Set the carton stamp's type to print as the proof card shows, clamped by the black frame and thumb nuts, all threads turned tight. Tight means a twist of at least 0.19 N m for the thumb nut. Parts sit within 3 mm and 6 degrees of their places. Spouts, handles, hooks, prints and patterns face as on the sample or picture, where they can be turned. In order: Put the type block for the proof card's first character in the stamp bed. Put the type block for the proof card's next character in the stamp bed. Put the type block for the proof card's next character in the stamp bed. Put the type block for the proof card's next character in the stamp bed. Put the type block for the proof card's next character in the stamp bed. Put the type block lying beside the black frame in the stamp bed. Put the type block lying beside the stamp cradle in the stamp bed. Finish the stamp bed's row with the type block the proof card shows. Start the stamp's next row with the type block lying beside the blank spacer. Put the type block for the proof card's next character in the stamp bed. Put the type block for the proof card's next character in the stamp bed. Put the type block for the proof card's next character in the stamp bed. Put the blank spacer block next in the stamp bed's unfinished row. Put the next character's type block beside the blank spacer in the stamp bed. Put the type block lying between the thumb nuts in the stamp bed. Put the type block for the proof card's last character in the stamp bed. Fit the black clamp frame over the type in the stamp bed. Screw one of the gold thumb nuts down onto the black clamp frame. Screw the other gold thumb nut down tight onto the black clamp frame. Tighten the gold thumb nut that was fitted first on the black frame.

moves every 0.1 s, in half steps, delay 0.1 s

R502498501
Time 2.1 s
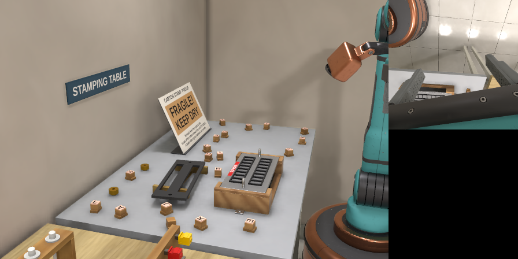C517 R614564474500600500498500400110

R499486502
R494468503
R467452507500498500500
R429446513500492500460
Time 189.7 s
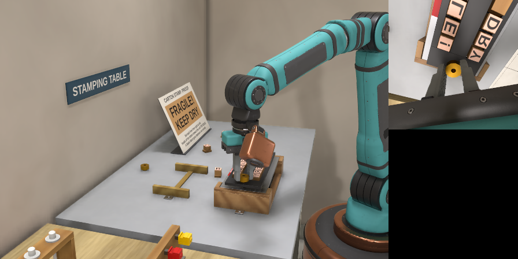C517 R531612502500600500599500514026

R499496497500648500500
R496496498499646502500
R496496498499646502500
R496496498499646502500
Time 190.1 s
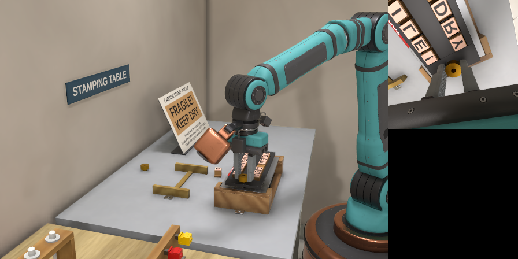C517 R531612502500600501577500436026

R496496498499646502500
R498496499499646502500
R498496499499646502500
R498496499499646502500
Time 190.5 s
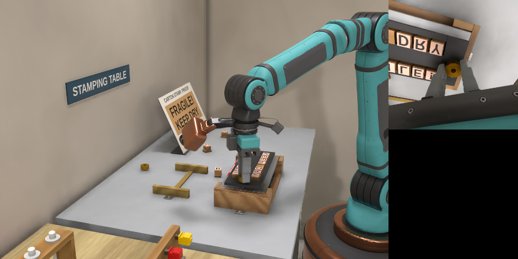C517 R531612502501600500505500400026

R497496501499648502500
R497496501499648502500
R497496501502646501500
R499496502502646501500
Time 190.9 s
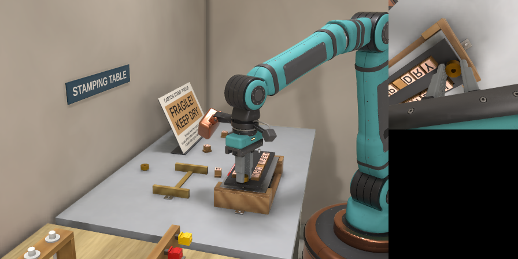C517 R531612501500600500429500430026

R499496502500646500500
R501496503500646500500
R501496503500646500500
R501494503500640500500
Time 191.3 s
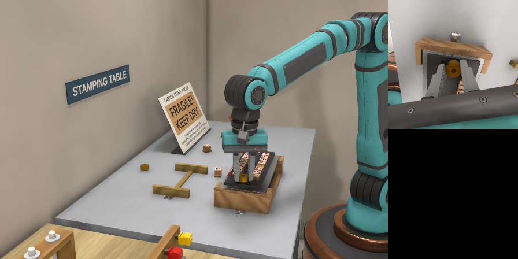C517 R530612501500600500400500505026

R501494503500600500500
R501494503500556500500
hold
hold
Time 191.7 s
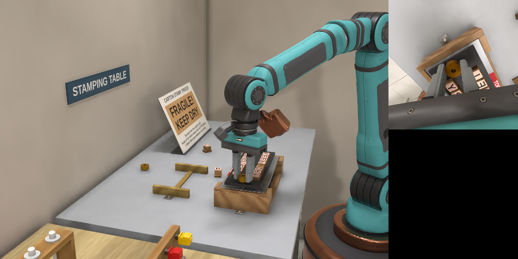C517 R530612502500600500422500563026

hold
hold
R504494502500500500510
R504494502500492500508
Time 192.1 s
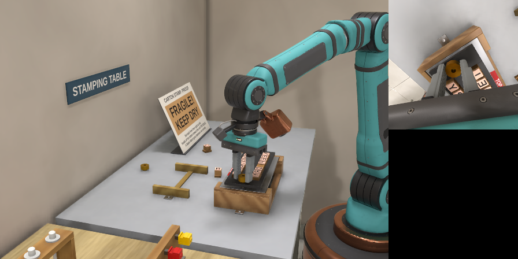C517 R530612502500600500424500565026

R502496501500456500500
R502498501500412500500
R502498501500378500500
R502498501500364500500
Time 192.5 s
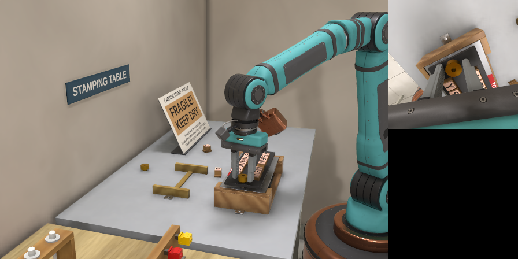C517 R530612502500600500413500549034

R502498501502358501500
R501498503502358501500
R502498501501358503500
R502496501499358502500
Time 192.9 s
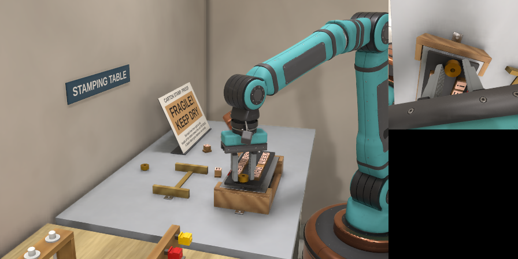C517 R530612502500600500404500472034

R504496502499358502500
R503496504500358500500
R503498504500358500500
R501498503499358502500
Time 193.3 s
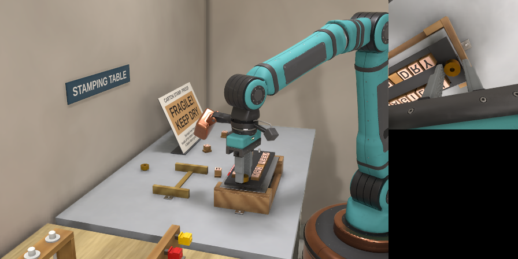C517 R530612502500600500454500411034

R502498501499356502500
R502496501499356502500
R502496501500358500500
R502496501500358500500
